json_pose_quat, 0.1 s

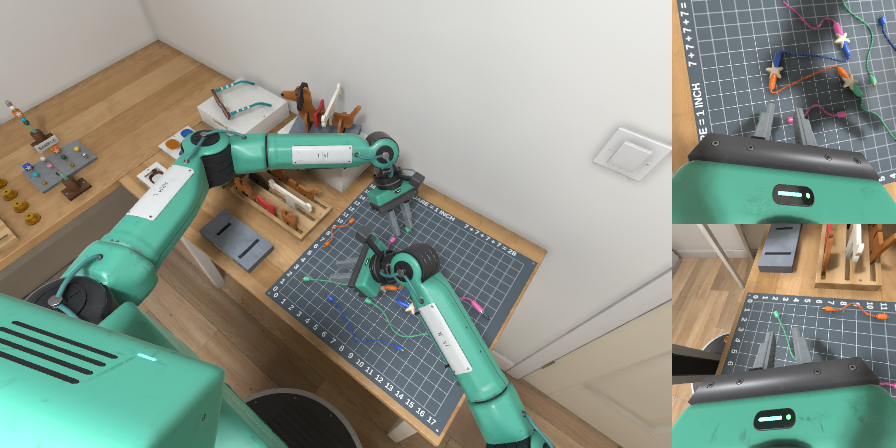R 463 113 878, -23 71 -66, 95 31 0, 25. L 664 73 861, -16 -51 -85, -95 31 -1, 28. Base. Camera 183 -135 1637, 41 37 -83, 63 -77 -3
{"right": {"position": [0.463, 0.113, 0.878], "rotation": [0.332, -0.537, -0.737, -0.240], "gripper": 0.025}, "left": {"position": [0.664, 0.073, 0.861], "rotation": [0.223, 0.564, -0.778, 0.165], "gripper": 0.028}, "base": [0.000, 0.000, 0.000]}

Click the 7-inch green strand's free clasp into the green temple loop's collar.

{"right": {"position": [0.444, 0.156, 0.861], "rotation": [0.381, -0.472, -0.760, -0.233]}, "left": {"position": [0.692, 0.076, 0.849], "rotation": [0.202, 0.513, -0.824, 0.128]}}
